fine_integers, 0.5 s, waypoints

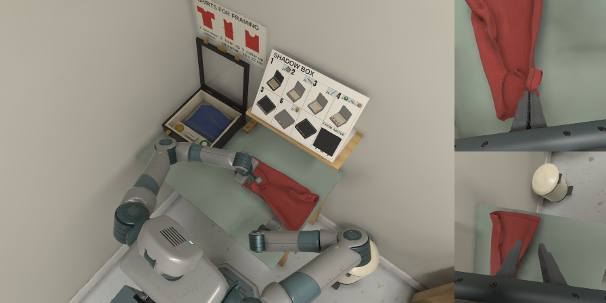R 466 -103 100, 57 -2 -82, -82 3 -57, 38. L 577 131 107, 15 -1 -99, -99 3 -15, 3. Base. Camera 61 -284 1565, 35 36 -87, 61 -79 -9
46590,-10281,9993,-18489,19127,-5977,3771,57740,13116,10732,-21074,21776,-1724,292,0,0,0

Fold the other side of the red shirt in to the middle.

47356,-11474,6881,-17733,19828,-6386,3471,59506,13018,10671,-21064,21771,-1738,94,3,-7,-2
